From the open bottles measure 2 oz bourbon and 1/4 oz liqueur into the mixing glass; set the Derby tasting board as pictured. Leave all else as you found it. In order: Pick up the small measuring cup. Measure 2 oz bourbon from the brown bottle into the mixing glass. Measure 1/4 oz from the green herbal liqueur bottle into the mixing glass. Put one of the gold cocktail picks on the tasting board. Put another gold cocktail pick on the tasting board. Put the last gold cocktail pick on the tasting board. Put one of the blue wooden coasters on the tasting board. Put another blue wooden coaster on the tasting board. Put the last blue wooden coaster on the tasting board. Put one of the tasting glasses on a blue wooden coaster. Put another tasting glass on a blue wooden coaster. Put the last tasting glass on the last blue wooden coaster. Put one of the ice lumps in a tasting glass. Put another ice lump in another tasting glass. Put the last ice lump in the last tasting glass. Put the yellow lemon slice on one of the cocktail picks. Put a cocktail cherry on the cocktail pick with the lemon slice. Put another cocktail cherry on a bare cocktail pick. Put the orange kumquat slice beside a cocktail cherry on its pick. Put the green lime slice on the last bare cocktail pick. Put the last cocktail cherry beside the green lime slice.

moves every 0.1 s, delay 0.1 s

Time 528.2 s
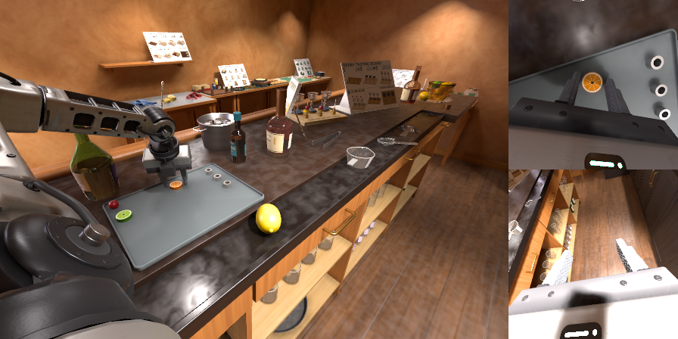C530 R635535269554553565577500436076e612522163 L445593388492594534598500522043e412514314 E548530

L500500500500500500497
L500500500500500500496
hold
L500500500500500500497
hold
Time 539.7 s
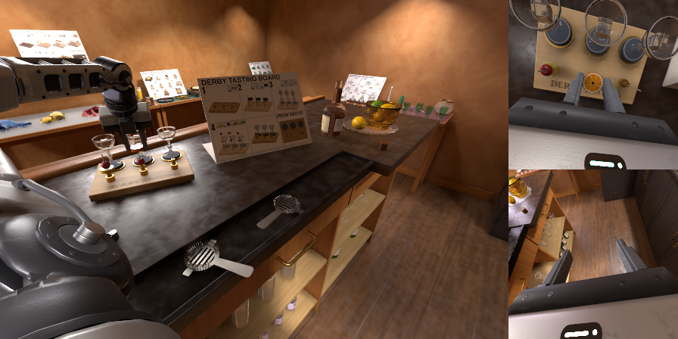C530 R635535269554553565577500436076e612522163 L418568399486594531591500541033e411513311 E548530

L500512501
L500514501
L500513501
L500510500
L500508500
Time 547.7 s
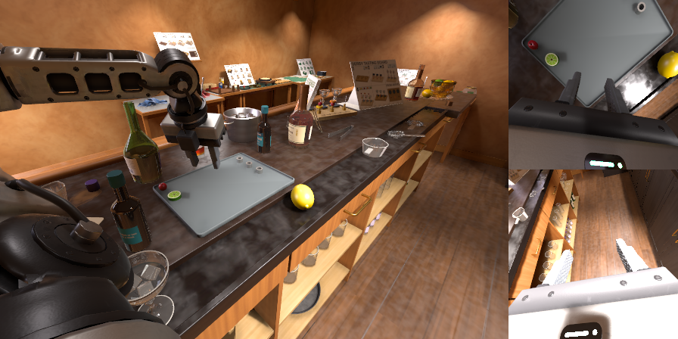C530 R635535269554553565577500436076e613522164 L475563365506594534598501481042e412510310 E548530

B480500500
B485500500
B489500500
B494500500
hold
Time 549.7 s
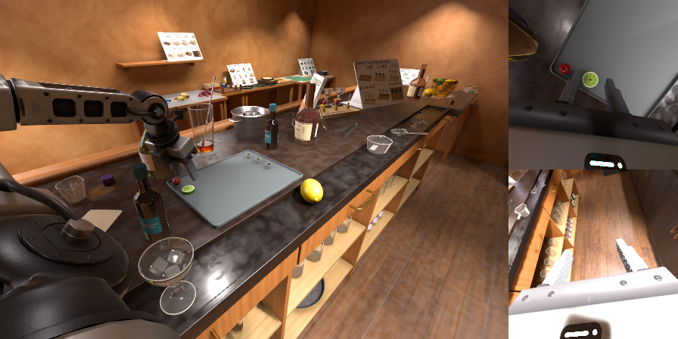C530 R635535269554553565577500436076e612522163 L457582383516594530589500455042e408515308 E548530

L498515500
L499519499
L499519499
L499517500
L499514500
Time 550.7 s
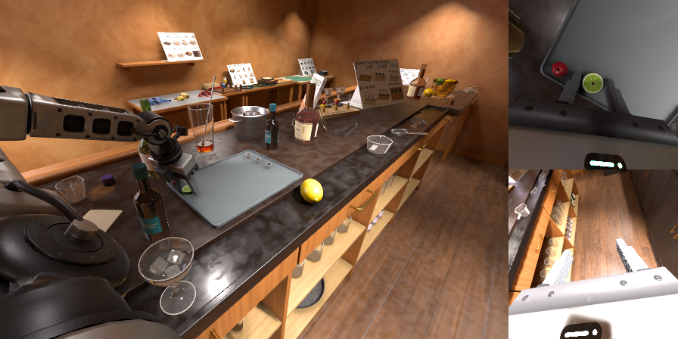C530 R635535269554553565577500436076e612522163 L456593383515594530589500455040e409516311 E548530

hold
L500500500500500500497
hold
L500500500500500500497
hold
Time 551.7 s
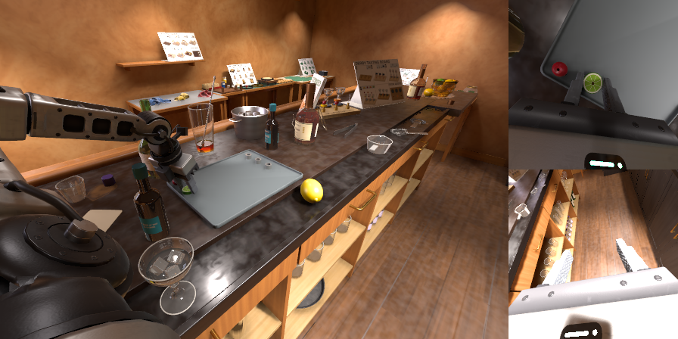C530 R635535269554553565577500436076e612522163 L456593383515594530589500455032e409516311 E548530

hold
L500500500500500500496
L500500500500500500509
hold
L500500500500500500497
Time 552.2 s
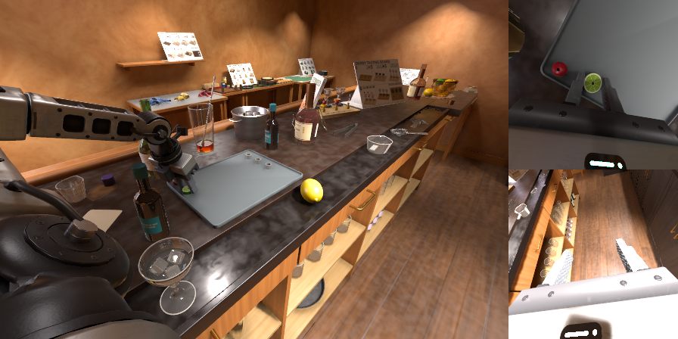C530 R635535269554553565577500436076e612522163 L456593383515594530589500455030e409516311 E548530

L500500500500500500509
hold
hold
L500493500
L500486500
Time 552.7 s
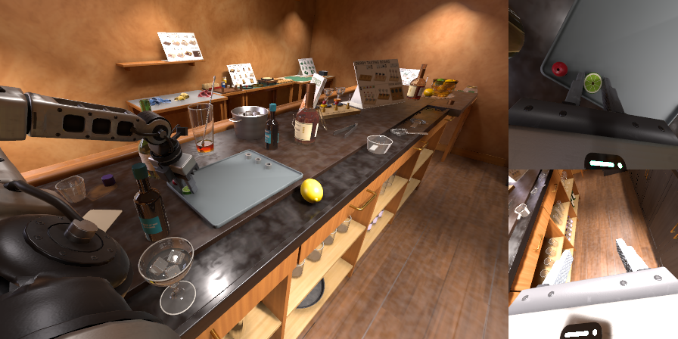C530 R635535269554553565577500436076e612522163 L456593383515594530589500455030e409516311 E548530

L502482497500499500500
L505480494500498500500
L510472489500497500500
L514464485500496500500e497493491
L515460482500495500500e497494491
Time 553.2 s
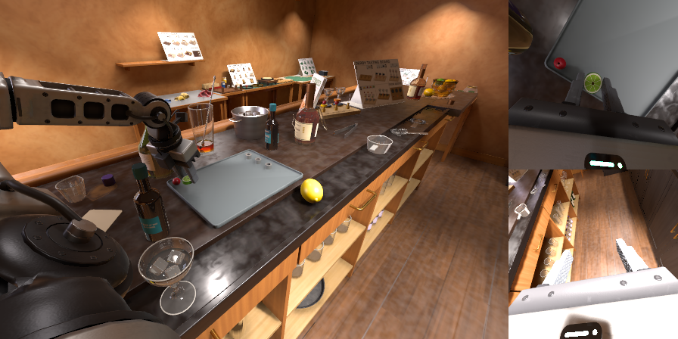C530 R635535269554553565577500436076e612522163 L459580379514594531591500458030e408513308 E548530

L516459482500494500500
L516459482500494500500
L517459481500495500500
L517459481499495500500
L516460482499495500500
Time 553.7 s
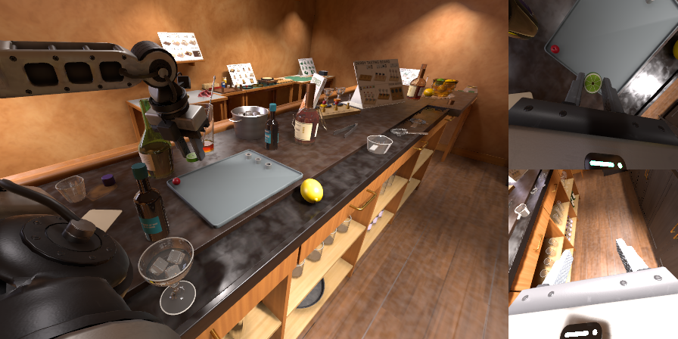C530 R635535269554553565577500436076e612522163 L468558369510594533595501468030e408509304 E548530

L513467486500496500500
L510476489500497500500
L505487494
hold
L500499500500500499500
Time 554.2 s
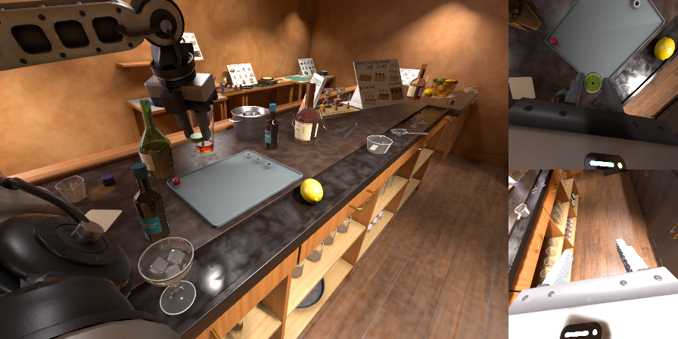C530 R635535269554553565577500436076e612522163 L473545363508594533596501473030e410505305 E548530

L501500500
hold
hold
B502500500
B506500500
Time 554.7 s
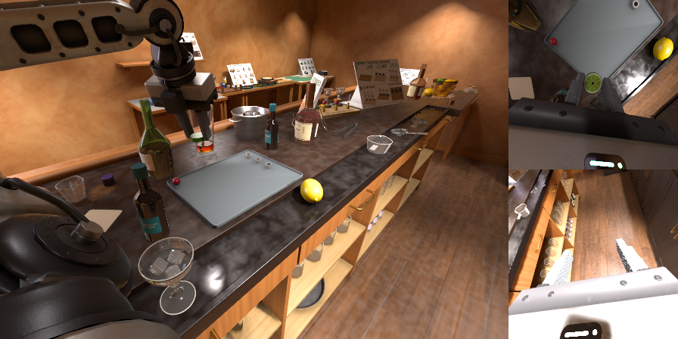C530 R635535269554553565577500436076e612522163 L473545363509594533596500473030e410505305 E548530

B511500500
B516500500
B521500500
B525500501
L500500501 B530500501
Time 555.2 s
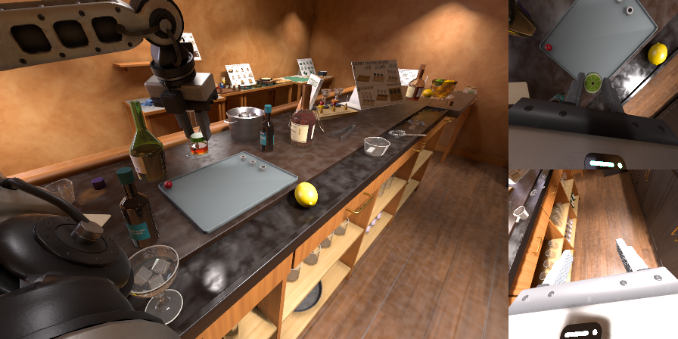C530 R635535269554553565577500436076e611522162 L473545363509594533596500473030e409506304 E548530

B534500501
B538500500
B542500500
B546500501
B550500501
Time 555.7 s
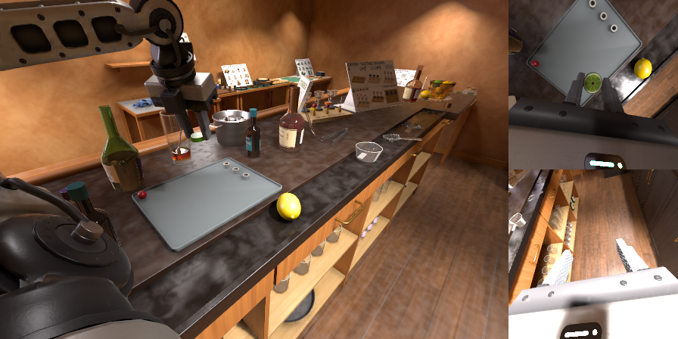C530 R635535269554553565577500436076e610522161 L473545364509594533596500473030e408506303 E548530

B553500501
B556500501
B560500501
B563500501
B565500501
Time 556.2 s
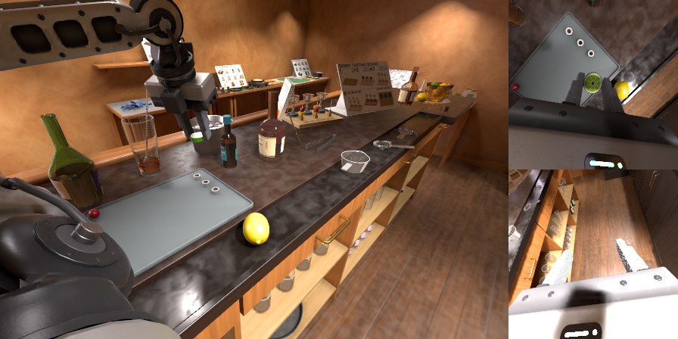C530 R635535269554553565577500436076e610522161 L473545364509594533596500473030e408506303 E548530

B567500501
B570500501
B572500501
B573500501
B574500501
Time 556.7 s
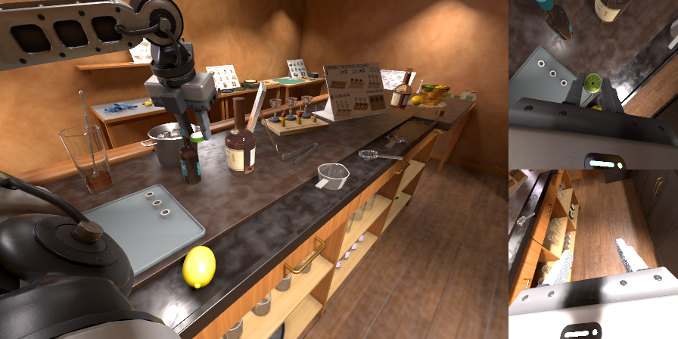C530 R635535269554553565577500436076e609522160 L473545364509594533596500473030e407505302 E548530

B575500501
B576500501
B577501501
B577501502
B577500502
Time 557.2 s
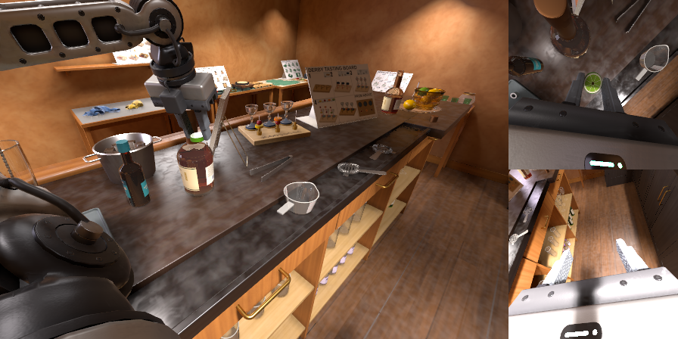C530 R635535269554553565577500436076e609522160 L473545364509594533596500473030e407505302 E548530

B576500501
B575500501
B574500501
B573500501
B572500501
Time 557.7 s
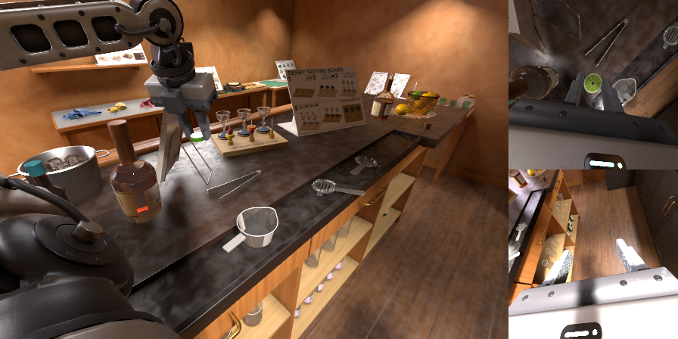C530 R635535269554553565577500436076e609522160 L473545364509594533596500473030e407505302 E548530

B570500501
B568500501
B565500501
B563500501
B560500501
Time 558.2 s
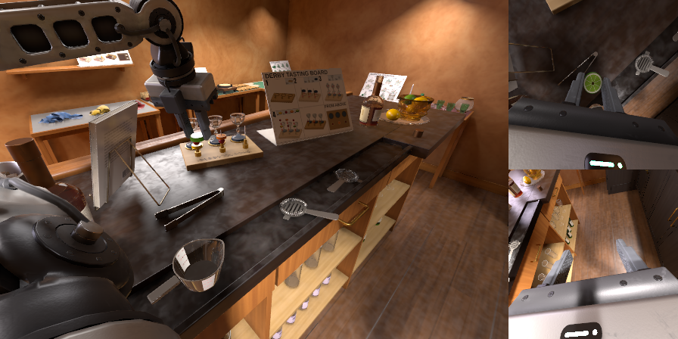C530 R635535269554553565577500436076e609522160 L473545364509594533596500473030e407505303 E548530

B557500501
B553500501
B549500501
B546500501
B542500501
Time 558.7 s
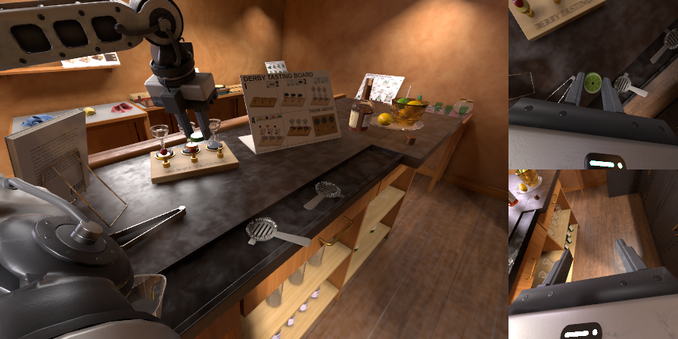C530 R635535269554553565577500436076e610522161 L473545364509594533596500473030e408505303 E548530

B538500500
B534500500
B530500500
B526500501
B521500501
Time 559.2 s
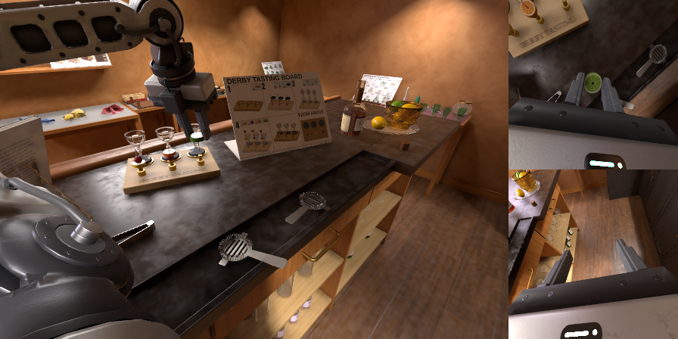C530 R635535269554553565577500436076e611522162 L473545364509594533596500473030e409505304 E548530

B516500500
B511500500
B507500500
hold
hold
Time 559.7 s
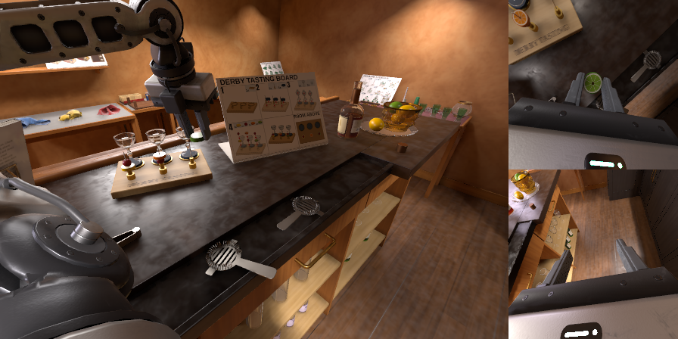C530 R635535269554553565577500436076e612522163 L473545364509594533596500473030e410505305 E548530

hold
hold
hold
L495504509500498500500
L490509518500495500500
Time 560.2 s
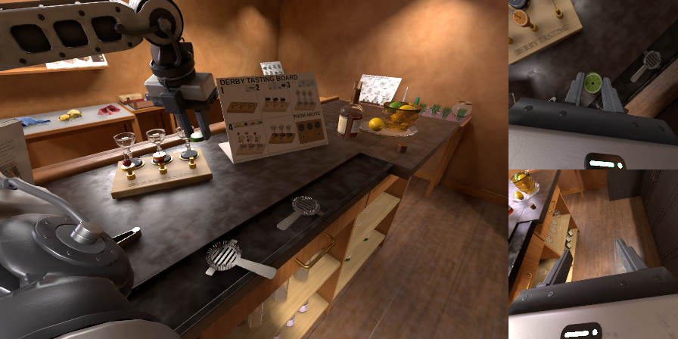C530 R635535269554553565577500436076e612522163 L473545364509594533596500474030e410506305 E548530

L485515528500492500500
L482518534500490500500
L481519537500489500500
L480518538501489500500
L480518538501489500500
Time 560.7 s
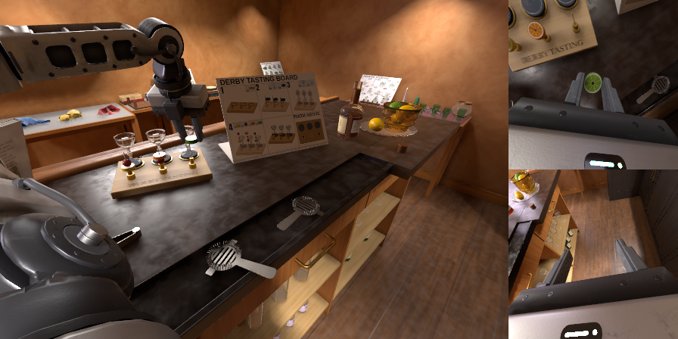C530 R635535269554553565577500436076e612522163 L464553380504594533599500490030e412508310 E548530

L481519535500490500500
L487519525500493500500
L493516513501496501500
L497509505
hold
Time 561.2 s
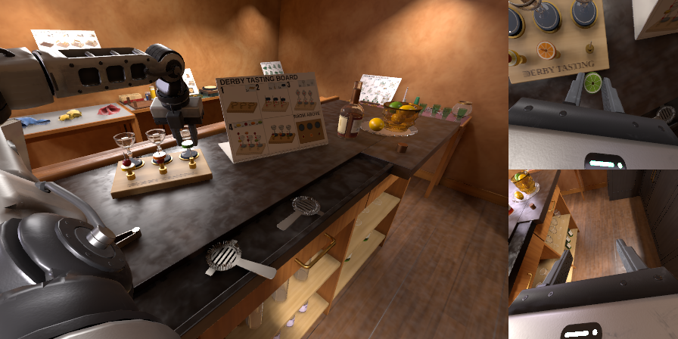C530 R635535269554553565577500436076e612522163 L457563393499594534600500503030e415513316 E548530

hold
hold
L499501507
L497501514
L496502518
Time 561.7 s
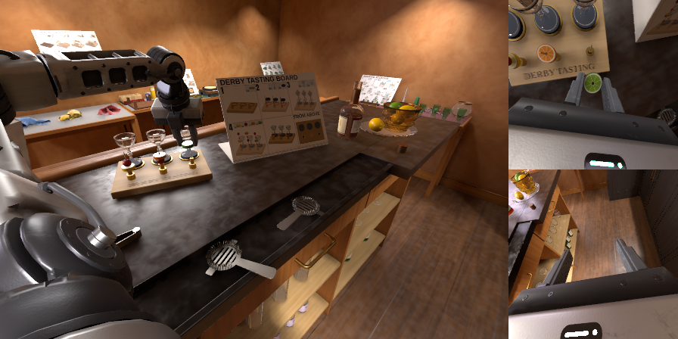C530 R635535269554553565577500436076e612522163 L457563396499594534600500503030e415514317 E548530

L496501518
L496501518
L496501518
L496501518
L496502517
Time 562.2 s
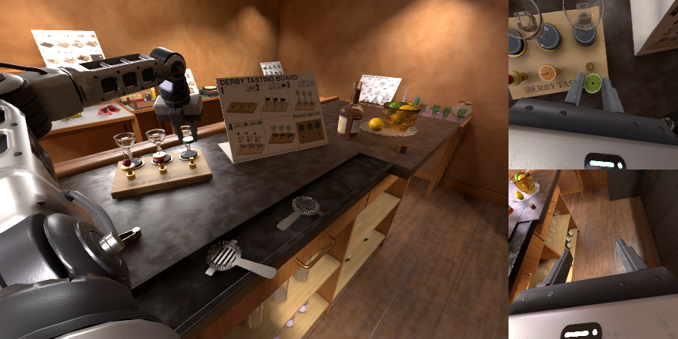C530 R635535269554553565577500436076e612522163 L454564405499594534600500503030e419520324 E548530

L496504513
L498505509
L499505505
L500505502
L500505500
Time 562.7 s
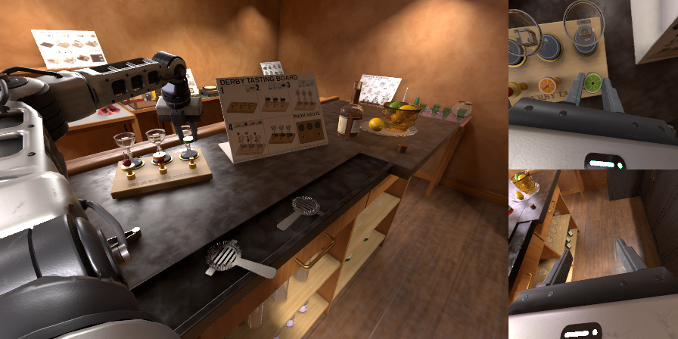C530 R635535269554553565577500436076e612522163 L453566410499594534600501503030e422522327 E548530

L500505500
hold
hold
hold
L500507500e499508501
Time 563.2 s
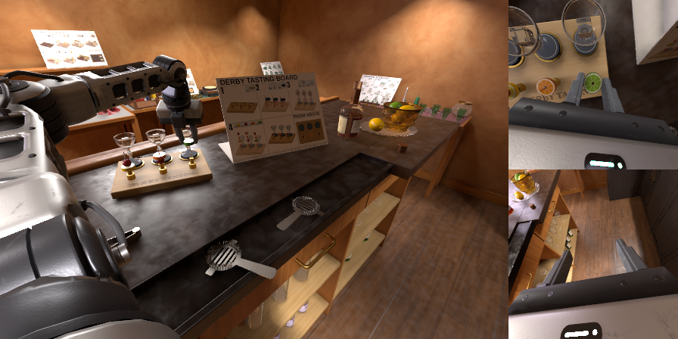C530 R635535269554553565577500436076e612522163 L453568410499594534600500503030e422523327 E548530

L501514500
L501518500
L500517500e498505499
L500516500e500498500
L500514500e500498500
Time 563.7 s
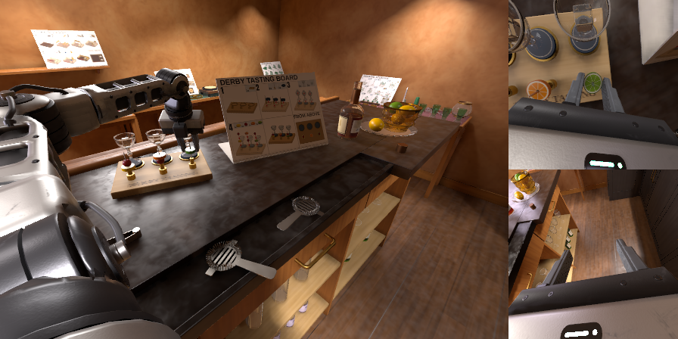C530 R635535269554553565577500436076e612522163 L453575410499594534600500503030e421528327 E548530

L500513500
L500510500
hold
L500501500500500500512
hold
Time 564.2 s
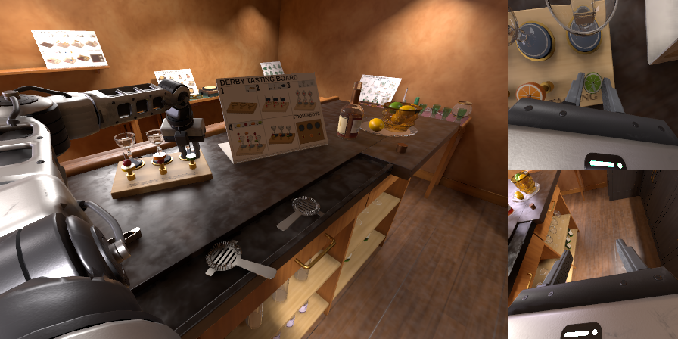C530 R635535269554553565577500436076e612522163 L453580410499594534600500503031e421528327 E548530

hold
hold
L500498500
L500491500
L500481500
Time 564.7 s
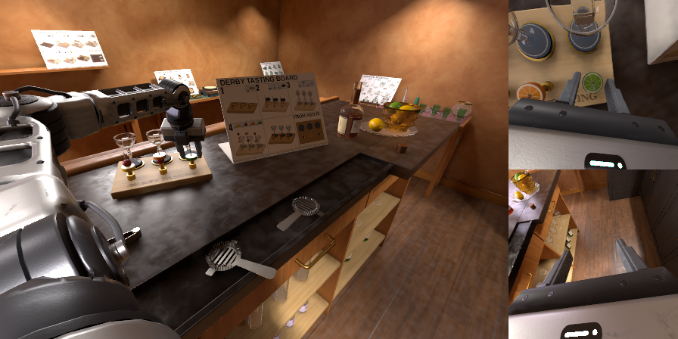C530 R635535269554553565577500436076e612522163 L453580410499594534600500503042e421528327 E548530

L500467499
L502459497500498500500
L510468488501492501500
L518484478501486502500
L523494473502483502500
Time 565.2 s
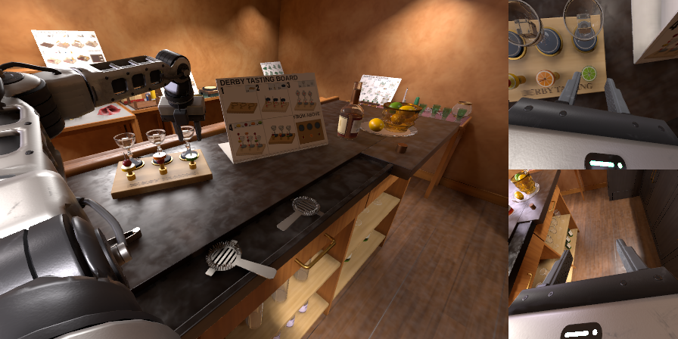C530 R635535269554553565577500436076e612522163 L456564407495594535599501511042e422521326 E548530

L524498472502483503500
L524500472502483503500
L524500472502482503500
L524500471502482502500
L524500471502482502500
